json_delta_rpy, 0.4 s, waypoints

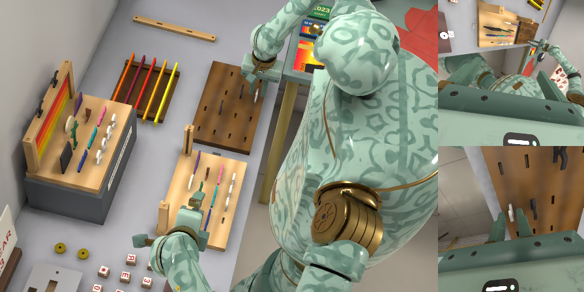R 206 -490 41, 0 0 -100, 100 -10 0, 22. L 314 140 298, -9 -77 -64, -7 -63 77, 110. Base. Camera 269 944 1628, 1 -61 -80, -99 -13 9

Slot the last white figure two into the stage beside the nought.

{"right": {"position": {"x": 0.3, "y": 0.1, "z": -16.3}, "rotation": {"roll": -0.2, "pitch": -0.1, "yaw": 0.0}}, "left": {"position": {"x": 0.0, "y": 0.2, "z": 0.0}}, "base": {"forward": -0.1, "left": 0.0, "turn_left": 0.0}}
